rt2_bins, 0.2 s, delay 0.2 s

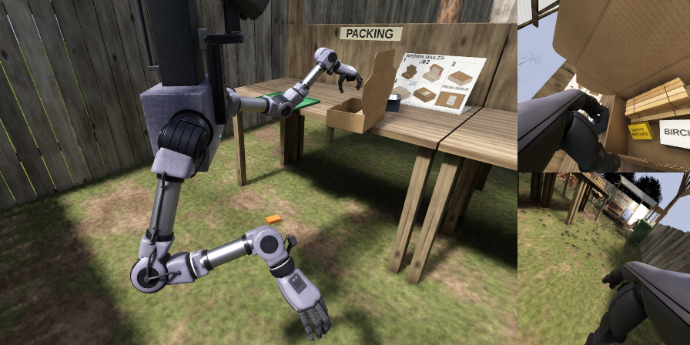R 361 -410 649, 7 0 -100, 74 -67 5, 96, tips 15 -12 123, 26 105 124, 5 106 125, -16 106 122, -40 102 103. L 659 597 1000, 24 27 -93, -97 6 -23, 62, tips 15 -9 124, 24 -85 125, 5 -86 125, -11 -40 66, -27 -37 59. Base. Camera 277 -893 1332, -6 88 -48, 100 5 -3

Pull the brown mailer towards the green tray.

0 128 128 128 128 128 128 0 128 128 128 128 128 128 128 128 128 128 128 128 128 128 128 119 122 124 149 126 97 90 128 128 128 128 128 128 128 128 128 128 128 128 128 128 128 128 128 128
